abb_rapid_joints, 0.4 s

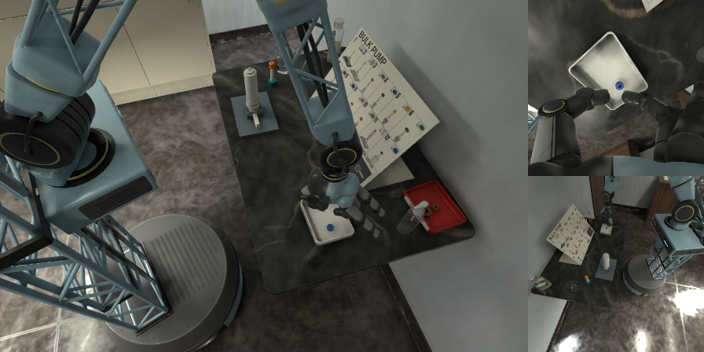R joints 34 39 -1 121 -5 15 27, 524 -329 817, 5 -7 -100, 54 -83 9, 18, tips 0 -22 158, 30 124 157, 0 19 160, -30 125 157. Torso joints 513. Camera 202 -561 1551, 27 48 -83, 84 -54 -4
MoveAbsJ [33.7,39.3,-0.8,121.0,-4.9,15.0,27.3], vmax, fine, tool0;
g_MoveTo 17.7;
Set_thumb [0.0,-21.7,157.7];
Set_index [30.3,124.4,157.0];
Set_middle [0.0,19.3,160.2];
Set_ring [-30.3,124.7,156.9];
Set_torso [512.9];

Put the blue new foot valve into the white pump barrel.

MoveAbsJ [36.3,42.5,-0.2,119.5,-6.8,12.5,23.8], vmax, fine, tool0;
g_MoveTo 17.8;
Set_thumb [0.0,-21.6,157.7];
Set_index [30.3,124.1,157.2];
Set_middle [0.0,19.5,160.3];
Set_ring [-30.3,125.0,156.4];
